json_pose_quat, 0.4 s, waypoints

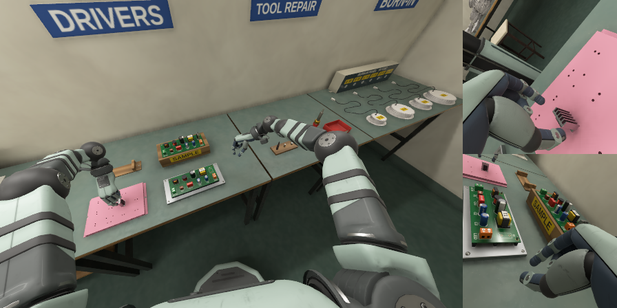R 599 -107 107, -32 30 -90, 48 87 12, 4, tips 13 27 104, 13 51 106, 6 37 62, -9 34 55. L 468 406 67, 1 -1 -100, 97 26 0, 24, tips 13 -14 104, 13 -65 105, 5 -37 62, -8 -34 55. Base. Camera 134 -11 651, 65 -10 -76, -14 -99 0
{"right": {"position": [0.599, -0.107, 0.107], "rotation": [0.196, -0.233, -0.946, -0.111], "gripper": 0.004, "thumb": [0.013, 0.027, 0.104], "index": [0.013, 0.051, 0.106], "middle": [0.006, 0.037, 0.062], "ring": [-0.009, 0.034, 0.055]}, "left": {"position": [0.468, 0.406, 0.067], "rotation": [0.004, 0.609, 0.793, -0.001], "gripper": 0.024, "thumb": [0.013, -0.014, 0.104], "index": [0.013, -0.065, 0.105], "middle": [0.005, -0.037, 0.062], "ring": [-0.008, -0.034, 0.055]}, "base": [0.000, 0.000, 0.000]}

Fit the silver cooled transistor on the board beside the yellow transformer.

{"right": {"position": [0.599, -0.106, 0.107], "index": [0.013, 0.052, 0.106], "middle": [0.006, 0.036, 0.062]}, "left": {"position": [0.468, 0.407, 0.059], "rotation": [0.004, 0.613, 0.790, -0.001], "gripper": 0.025}}
